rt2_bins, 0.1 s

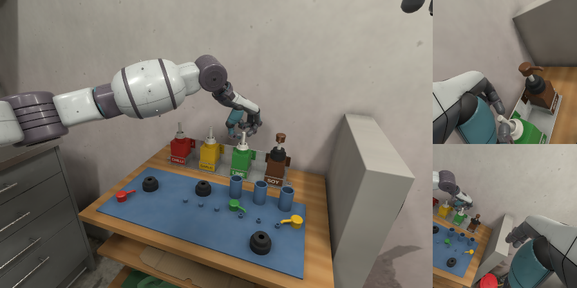R 520 -330 509, 0 0 -100, 100 0 0, 119, tips 21 -14 152, 30 130 154, 6 130 155. L 938 -32 146, 4 -1 -100, -86 51 -4, 8, tips 25 -38 133, 26 -79 136, 9 -54 92. Camera 255 -270 472, 80 40 -44, 46 -89 2

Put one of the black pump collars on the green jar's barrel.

0 128 128 128 128 128 128 0 128 128 128 128 128 128 128 128 128 128 128 135 128 128 128 237 128 128 128 128 128 128 128 128 128
